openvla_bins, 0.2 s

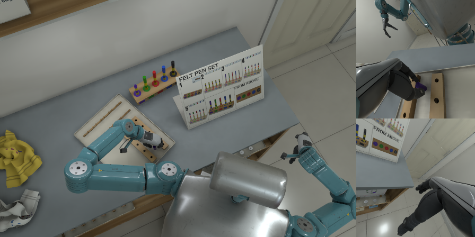R 498 130 1295, -1 38 93, 39 -85 35, 96, tips 15 -12 123, 21 106 124, 4 106 125. L -108 128 1400, 4 38 92, -100 -4 7, 12, tips 15 -28 125, 15 -66 125, 6 -43 74. Base. Camera 1384, 0 -38 -93

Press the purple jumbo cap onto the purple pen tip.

128 128 128 128 128 128 255 128 128 128 128 128 128 128 128 128 128 128 129 128 128 128 30 128 126 128 128 129 128 128 128 128 128 128 128
